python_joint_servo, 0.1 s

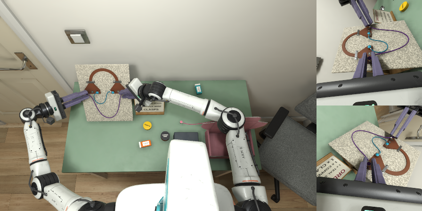R joints 85 2 -91 68 -96 43 -75, 578 197 175, 31 63 -71, 49 54 68, 14. L joints 30 50 -6 61 -65 78 -139, 581 380 175, 52 -80 -32, -57 -5 -82, 14. Torso joints 397. Base. Camera 106 46 1165, 38 -1 -92, -3 -100 0
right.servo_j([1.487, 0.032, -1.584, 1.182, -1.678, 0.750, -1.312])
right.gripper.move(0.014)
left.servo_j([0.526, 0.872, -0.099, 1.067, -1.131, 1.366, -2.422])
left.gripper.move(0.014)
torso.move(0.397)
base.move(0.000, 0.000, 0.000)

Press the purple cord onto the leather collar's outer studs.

right.servo_j([1.477, 0.024, -1.582, 1.156, -1.671, 0.745, -1.337])
right.gripper.move(0.000)
left.servo_j([0.552, 0.859, -0.115, 1.033, -1.141, 1.370, -2.435])
left.gripper.move(0.000)
